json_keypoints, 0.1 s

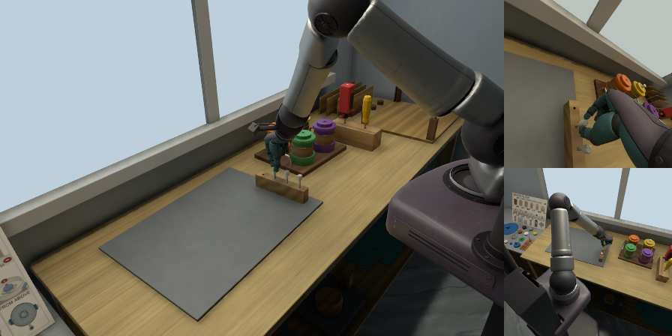R 598 108 100, 0 0 -100, 97 -23 0, 6, tips 15 32 125, 15 61 126, 7 44 74, -10 40 66, -21 39 60. Base. Camera -215 655 645, 76 -43 -49, -52 -85 -5
{"arm": {"points": [598.2, 108.2, 219.9, 585.6, 111.1, 99.9, 610.8, 105.2, 99.9], "thumb": [15.0, 31.5, 124.7], "index": [15.3, 61.0, 126.0], "middle": [6.6, 43.9, 74.1], "ring": [-9.5, 40.4, 65.8], "little": [-20.9, 39.4, 59.8]}, "base": [0.0, 0.0, 0.000]}

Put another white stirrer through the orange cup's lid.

{"arm": {"points": [597.6, 108.4, 214.8, 588.1, 110.7, 94.8, 607.5, 106.1, 94.8], "thumb": [15.0, 36.6, 124.7], "index": [16.3, 54.0, 126.0], "middle": [6.5, 44.0, 74.2], "ring": [-9.6, 40.6, 65.7], "little": [-20.7, 39.4, 59.9]}, "base": [-0.1, -0.1, 0.000]}
